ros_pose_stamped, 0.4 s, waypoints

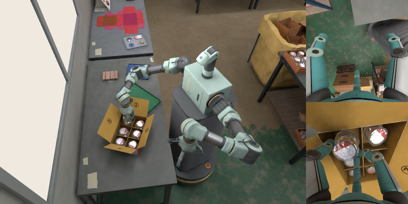R 509 -187 938, -3 14 -99, -22 97 14, 42, tips 0 -66 147, 10 4 147, -9 4 146. L 383 344 1240, 0 0 -100, 0 -100 0, 142, tips 0 82 147, 71 -41 147, -71 -41 147. Base. Camera 773 745 2345, -28 -56 -78, -89 45 -1
right_pose: {position: {x: 0.5090, y: -0.1874, z: 0.9383}, orientation: {x: 0.112, y: -0.991, z: -0.070, w: 0.009}}
right_gripper: {position: 0.0421}
right_thumb: {thumb_x: 0.0000, thumb_y: -0.0662, thumb_z: 0.1470}
right_index: {index_x: 0.0102, index_y: 0.0038, index_z: 0.1472}
right_middle: {middle_x: -0.0090, middle_y: 0.0045, middle_z: 0.1464}
left_pose: {position: {x: 0.3831, y: 0.3440, z: 1.2404}, orientation: {x: -1.000, y: 0.000, z: 0.000, w: 0.000}}
left_gripper: {position: 0.1421}
left_thumb: {thumb_x: 0.0000, thumb_y: 0.0820, thumb_z: 0.1466}
left_index: {index_x: 0.0711, index_y: -0.0410, index_z: 0.1465}
left_middle: {middle_x: -0.0711, middle_y: -0.0410, middle_z: 0.1465}
base: {forward: 0.0000, left: 0.0000, turn_left: 0.000}

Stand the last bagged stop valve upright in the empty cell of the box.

right_pose: {position: {x: 0.5089, y: -0.1876, z: 0.8921}, orientation: {x: 0.112, y: -0.991, z: -0.069, w: 0.009}}
right_gripper: {position: 0.0276}
right_thumb: {thumb_x: 0.0000, thumb_y: -0.0454, thumb_z: 0.1484}
right_index: {index_x: 0.0049, index_y: -0.0069, index_z: 0.1420}
right_middle: {middle_x: -0.0026, middle_y: -0.0093, middle_z: 0.1394}
base: {forward: -0.0001, left: -0.0001, turn_left: 0.000}
